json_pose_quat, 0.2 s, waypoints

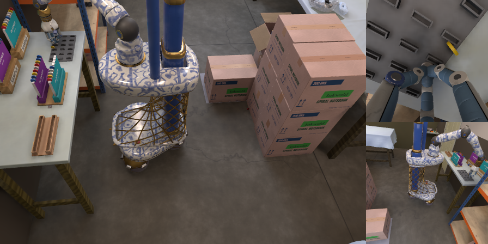R 517 -308 788, -1 0 -100, 100 1 -1, 0, tips 0 -5 146, 5 3 146, -5 3 146. Base. Camera -21 1178 1915, -12 -58 -80, -99 12 6
{"arm": {"position": [0.517, -0.308, 0.788], "rotation": [0.003, -0.705, -0.710, 0.005], "gripper": 0.000, "thumb": [0.000, -0.005, 0.146], "index": [0.005, 0.003, 0.146], "middle": [-0.005, 0.003, 0.146]}, "base": [0.000, 0.000, 0.000]}

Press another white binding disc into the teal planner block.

{"arm": {"position": [0.526, -0.306, 0.786], "gripper": 0.049, "thumb": [0.000, 0.026, 0.122], "index": [-0.031, -0.017, 0.108], "middle": [0.033, -0.019, 0.107]}}
